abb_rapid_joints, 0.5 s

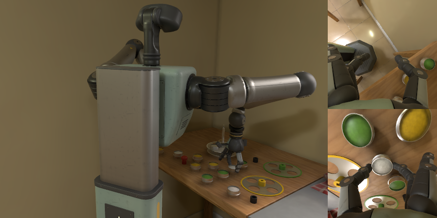R joints 101 55 -122 127 -68 -9 117, 392 -267 35, 0 0 -100, 76 65 0, 44, tips 0 -32 145, 23 93 137, 0 29 146, -23 97 134. L joints 118 11 -125 134 -72 23 41, 300 195 126, -19 46 -87, 93 36 -1, 59, tips 0 40 145, 23 -101 131, 0 -38 147, -23 -102 129. Torso joints 715. Base. Camera -836 -468 582, 88 41 -22, 42 -91 1
T_ROB_R: MoveAbsJ [101.0,55.4,-121.9,127.1,-67.7,-8.7,117.5], vmax, fine, tool0;
T_ROB_R: g_MoveTo 43.8;
T_ROB_R: Set_thumb [0.0,-32.2,144.6];
T_ROB_R: Set_index [23.0,93.1,137.1];
T_ROB_R: Set_middle [0.0,29.3,146.3];
T_ROB_R: Set_ring [-23.0,97.1,133.8];
T_ROB_L: MoveAbsJ [118.3,10.5,-125.0,133.9,-72.3,23.3,41.1], vmax, fine, tool0;
T_ROB_L: g_MoveTo 59.4;
T_ROB_L: Set_thumb [0.0,39.6,144.8];
T_ROB_L: Set_index [23.0,-100.6,131.0];
T_ROB_L: Set_middle [0.0,-37.5,146.8];
T_ROB_L: Set_ring [-23.0,-102.5,129.0];
Set_torso [715.1];
Set_base [0.0,0.0,0.0];

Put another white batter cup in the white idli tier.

T_ROB_R: MoveAbsJ [104.9,55.8,-122.5,128.8,-68.9,-6.1,118.8], vmax, fine, tool0;
T_ROB_R: g_MoveTo 29.0;
T_ROB_R: Set_thumb [0.0,-21.5,142.8];
T_ROB_R: Set_index [23.0,87.4,141.0];
T_ROB_R: Set_middle [0.0,12.8,141.9];
T_ROB_R: Set_ring [-23.0,87.8,140.7];
T_ROB_L: MoveAbsJ [118.5,10.7,-124.8,134.0,-72.3,23.5,41.1], vmax, fine, tool0;
T_ROB_L: g_MoveTo 59.7;
T_ROB_L: Set_thumb [0.0,39.6,145.6];
T_ROB_L: Set_index [23.0,-103.6,128.0];
T_ROB_L: Set_middle [0.0,-37.9,146.8];
T_ROB_L: Set_ring [-23.0,-102.1,129.4];
Set_torso [713.6];
Set_base [0.0,-0.1,0.0];
